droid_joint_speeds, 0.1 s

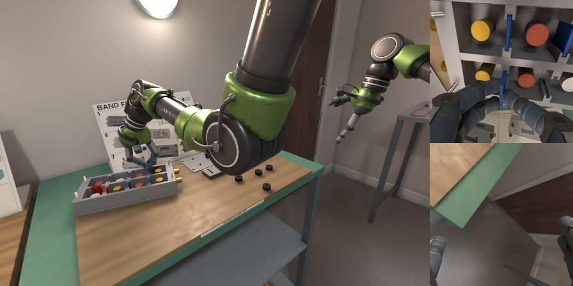R joints 5 -24 139 16 -108 25, 395 -221 185, 67 -7 -74, 63 -48 62, 126, tips 0 -75 146, 12 74 147, -12 74 147. L joints 18 13 89 -25 -76 -109, 581 403 95, 23 -14 -96, 12 99 -12, 0, tips 0 8 144, 12 -7 146, -12 -7 146. Torso joints 783. Base. Camera -70 411 404, 86 -34 -38, -39 -92 -6

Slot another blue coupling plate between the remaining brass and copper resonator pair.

[0.00, 0.00, 0.00, 0.00, 0.00, 0.00, 0.00, 0.000, 0.000, 0.000, 0.000, 0.000, 0.000, 0.000, 0.000, 0.000, -0.01, 0.02, -0.08, -0.01, 0.04, -0.02, 1.00, 0.000, 0.000, 0.000, 0.000, 0.000, 0.000, 0.000, 0.000, 0.000, 0.000, 0.000, 0.000, 0.00]
